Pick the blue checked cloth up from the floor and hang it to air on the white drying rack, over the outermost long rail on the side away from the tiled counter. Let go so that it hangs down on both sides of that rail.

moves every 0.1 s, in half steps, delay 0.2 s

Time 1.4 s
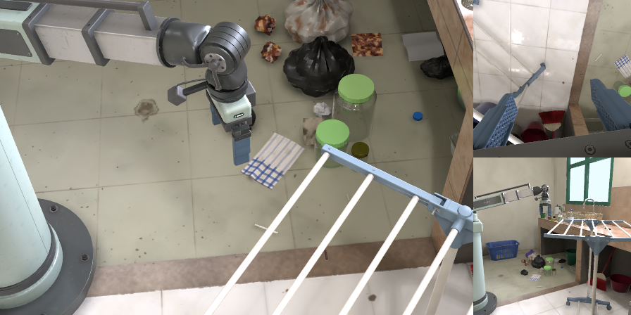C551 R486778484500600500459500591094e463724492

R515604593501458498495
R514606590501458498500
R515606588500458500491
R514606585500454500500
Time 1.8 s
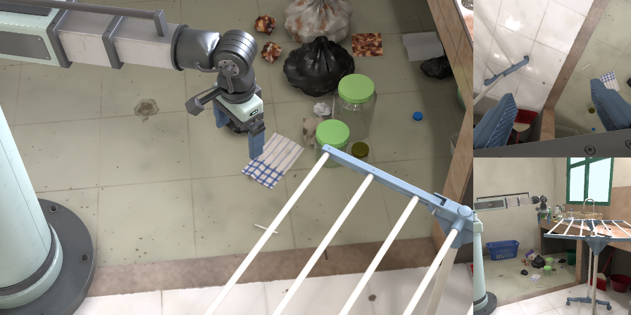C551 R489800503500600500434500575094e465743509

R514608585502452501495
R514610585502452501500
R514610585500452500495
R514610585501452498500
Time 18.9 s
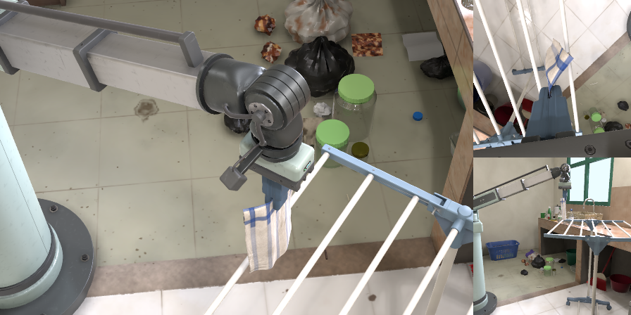C551 R504744424500600500415500553002e485693438

R491584505500502500500
R489584506
R487580509
R484574510
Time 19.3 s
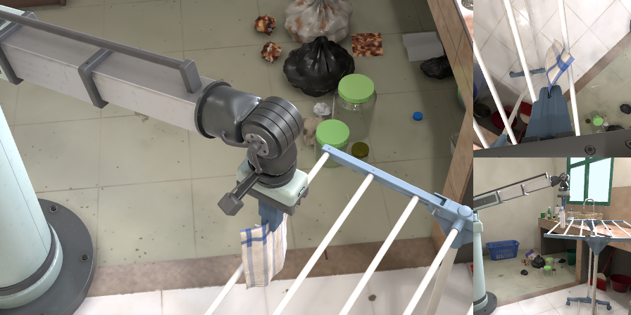C551 R503760425500600500416500554002e484707439

R480566515
R471554520
R462544526
R454536529
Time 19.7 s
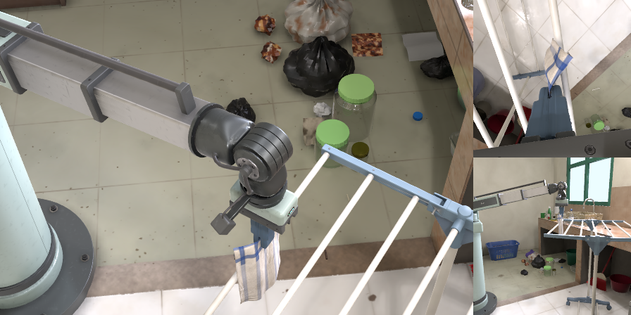C551 R499775428500600500416500554002e480721441

R453530531500502500500
R460532526
R469538519
R482540511
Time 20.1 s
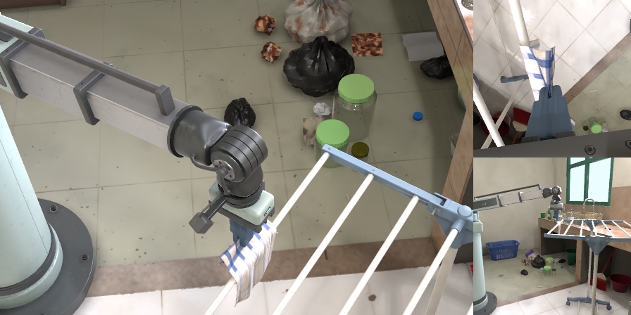C551 R490783434500600500416500555002e471729447

R490536507
R497530503
R499522502
R500514500
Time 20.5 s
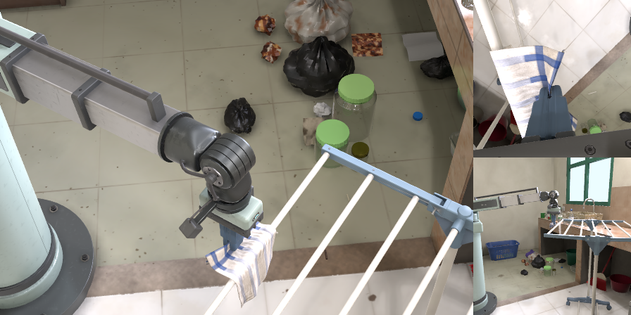C551 R486790436500600500416500555002e467735450

hold
hold
hold
hold
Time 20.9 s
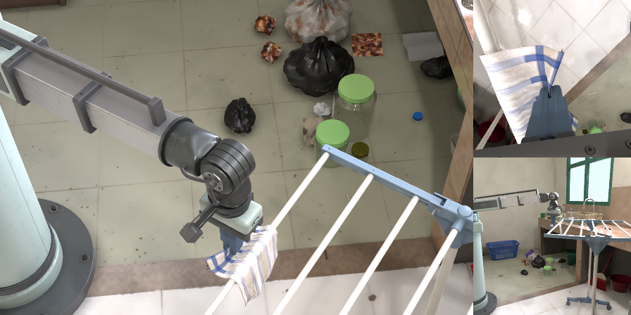C551 R486793436500600500416500555002e466738451

hold
hold
hold
R500500500500500500514
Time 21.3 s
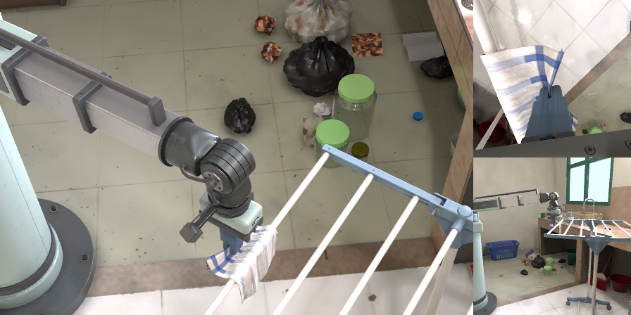C551 R486793436500600500416500555002e466738451

hold
hold
hold
hold
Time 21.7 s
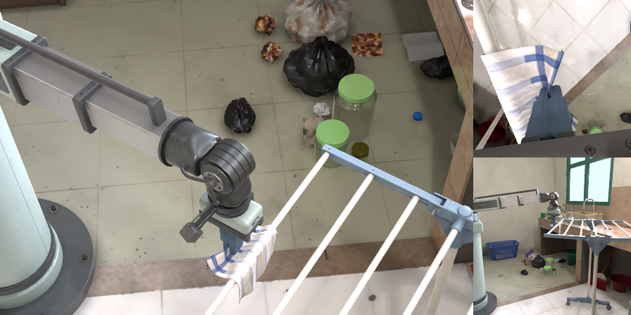C551 R486793436500600500416500555005e466738451

hold
R500500500500500500509
R493496506
R481490513500500500520
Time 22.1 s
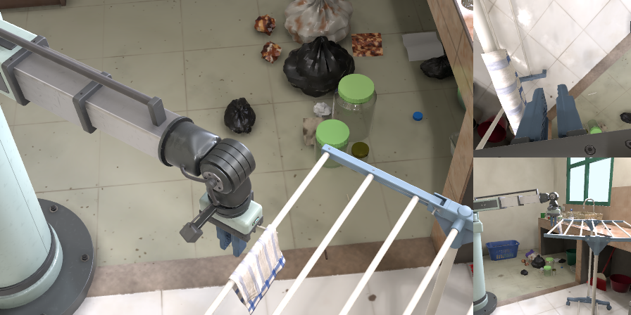C551 R486793436500600500416500555021e466738451

R462482525
R448474533500500500531
R444466536
R443458538500500500532
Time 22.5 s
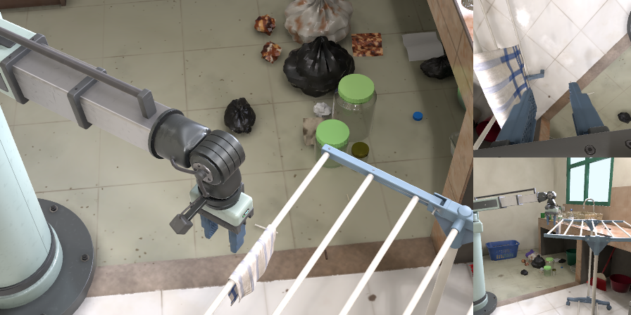C551 R481790439500600500416500555048e463737453

R444454536
R447454535500500500524
R454456529
R467466520
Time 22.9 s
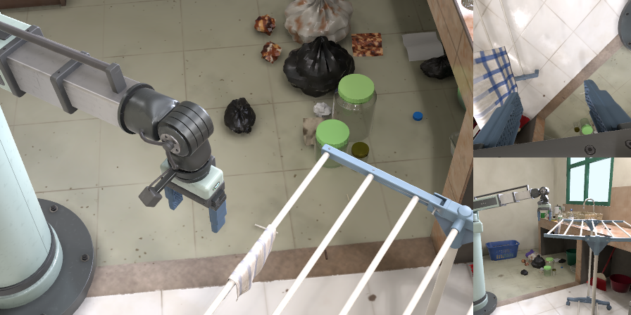C551 R470781447500600500416500555084e451730461

R479478512
hold
R499498502
hold
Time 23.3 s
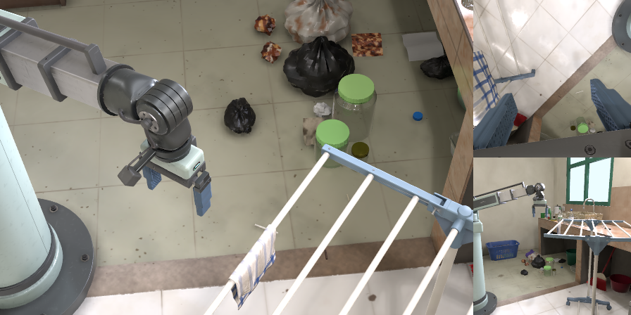C551 R463775451500600500416500555094e444724465

hold
hold
hold
hold
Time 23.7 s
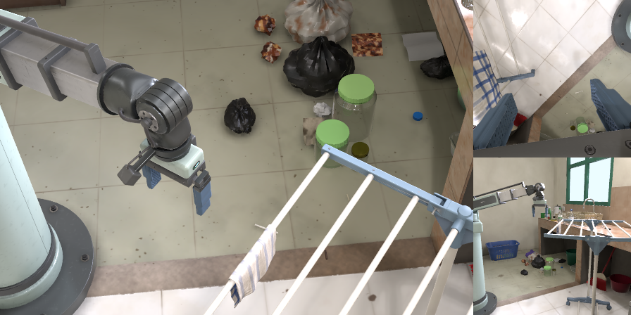C551 R463775451500600500416500555094e444724466

hold
hold
hold
hold
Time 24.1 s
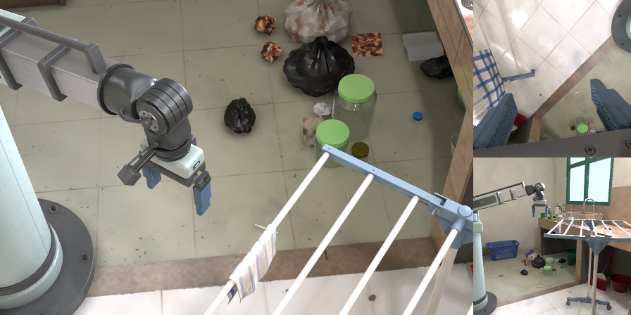C551 R463775451500600500416500555094e444724466

hold
hold
hold
hold
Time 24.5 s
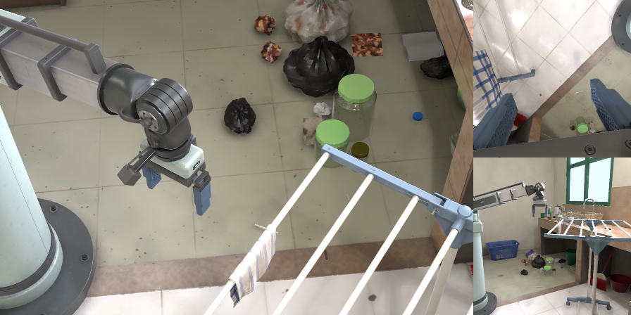C551 R463775451500600500416500555094e444724466

hold
hold
hold
hold
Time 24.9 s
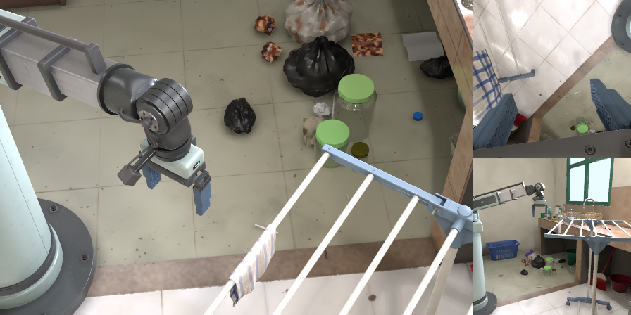C551 R463775451500600500416500555094e444724466

hold
hold
hold
hold
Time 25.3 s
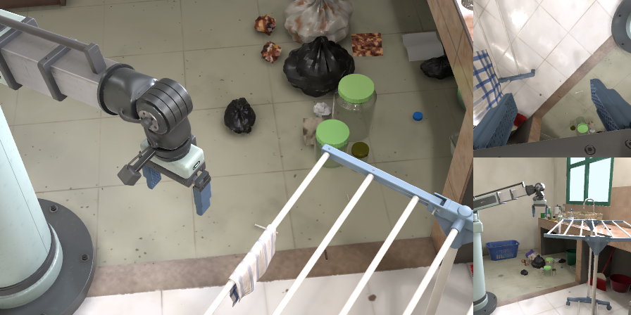C551 R463775451500600500416500555094e444724466

hold
hold
hold
hold
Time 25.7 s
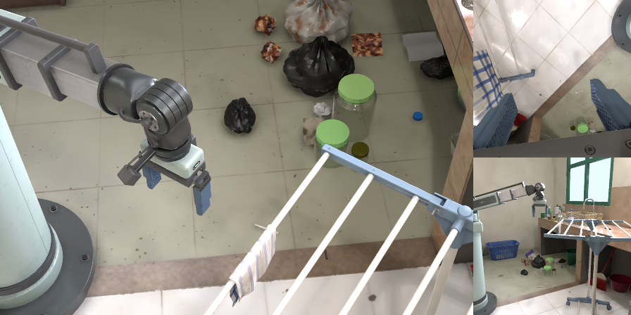C551 R463775451500600500416500555094e444724466

done
